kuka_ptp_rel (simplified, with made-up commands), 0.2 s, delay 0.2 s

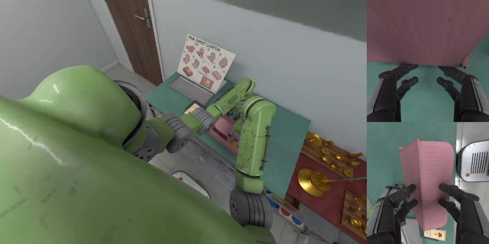R joints -31 -19 78 62 115 144 -25, 471 -4 984, 22 -2 -98, -97 8 -22, 46, tips 19 -31 147, 18 31 147, -18 31 147, -18 -31 147. L joints -10 42 5 52 149 120 54, 633 52 860, -2 -17 -99, 11 98 -17, 40, tips 19 28 147, 18 -28 147, -18 -28 147, -18 28 147. Torso joints 729. Base. Camera 84 42 1559, 38 31 -87, 64 -77 0

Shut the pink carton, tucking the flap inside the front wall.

R: PTP_REL {A1 -1.73, A2 -1.92, A3 -4.99, A4 6.26, A5 1.90, A6 -7.54, A7 6.06}
L: PTP_REL {A1 0.00, A2 0.08, A3 -0.06, A4 -0.09, A5 0.05, A6 -0.09, A7 0.05}
L: GRIP(40.0)
